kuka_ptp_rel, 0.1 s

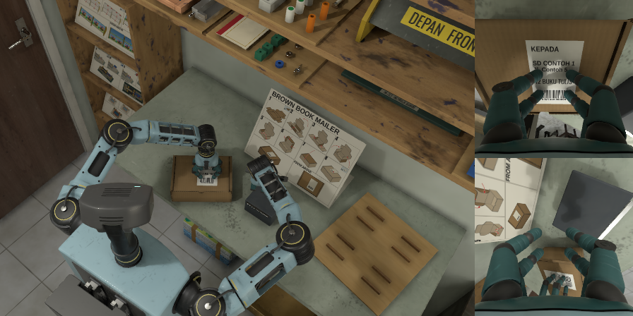R joints 103 26 -112 84 86 -56 -137, 614 -84 161, 41 13 -91, -86 -27 -43, 34, tips 18 -25 131, 19 25 131, -19 25 131, -19 -25 131. L joints 100 19 -120 70 -72 68 -12, 563 121 93, 2 1 -100, 54 -84 0, 33, tips 19 25 131, 19 -24 131, -19 -24 131, -19 25 131. Torso joints 775. Base. Camera -214 -443 1541, 50 28 -82, 54 -84 4

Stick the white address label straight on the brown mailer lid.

R: GRIP(34.5)
L: PTP_REL {A1 0.31, A2 0.10, A3 -0.22, A4 0.96, A5 -0.07, A6 -0.30, A7 0.74}
L: GRIP(34.6)
L: SET_middle({middle_x 0.0, middle_y -0.9, middle_z 0.3})
